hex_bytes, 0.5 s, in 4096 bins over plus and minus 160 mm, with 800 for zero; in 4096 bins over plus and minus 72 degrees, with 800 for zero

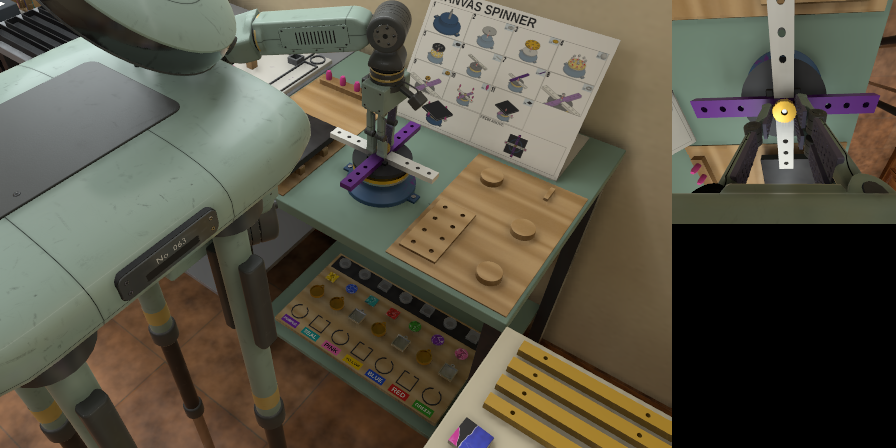R 86 727 954, 0 100 0, -64 0 -77, 28. Base. Camera 836, -1 71 70, 100 1 0

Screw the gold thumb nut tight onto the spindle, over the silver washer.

8097FC8047FF801E39D97800800800
